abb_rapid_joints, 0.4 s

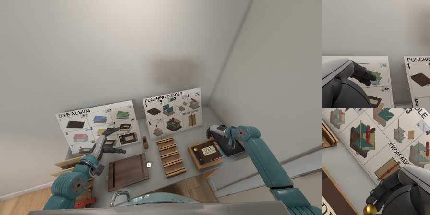R joints 1 30 0 98 45 -63 -26, 421 -323 107, 0 -1 -100, 89 46 -1, 13, tips 15 32 124, 24 60 125, 6 60 126. L joints -31 12 2 132 28 -29 32, 360 191 230, 49 -60 -63, -87 -39 -31, 96, tips 15 12 123, 21 -106 124, 4 -106 125. Torso joints 508. Base. Camera 101 -2 716, 70 -2 -72, -3 -100 0
T_ROB_R: MoveAbsJ [1.1,29.7,-0.4,97.8,44.9,-62.9,-26.2], vmax, fine, tool0;
T_ROB_R: g_MoveTo 13.0;
T_ROB_R: Set_thumb [14.9,31.9,124.0];
T_ROB_R: Set_index [24.1,59.5,125.4];
T_ROB_R: Set_middle [6.3,60.4,125.5];
T_ROB_L: MoveAbsJ [-31.1,11.8,2.0,132.0,27.5,-29.0,31.9], vmax, fine, tool0;
T_ROB_L: g_MoveTo 96.0;
T_ROB_L: Set_thumb [15.1,11.9,123.1];
T_ROB_L: Set_index [21.2,-105.6,124.3];
T_ROB_L: Set_middle [4.1,-106.2,125.3];
Set_torso [507.6];
Set_base [0.0,0.0,0.0];

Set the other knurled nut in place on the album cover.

T_ROB_R: MoveAbsJ [-1.1,36.8,-8.4,102.3,66.3,-70.9,-56.8], vmax, fine, tool0;
T_ROB_R: g_MoveTo 0.5;
T_ROB_R: Set_thumb [16.2,42.8,120.7];
T_ROB_R: Set_index [23.0,53.9,123.6];
T_ROB_R: Set_middle [6.4,54.5,123.2];
T_ROB_L: MoveAbsJ [-31.1,11.7,1.9,131.8,27.5,-28.9,31.8], vmax, fine, tool0;
Set_torso [508.4];
Set_base [0.0,-0.1,0.0];
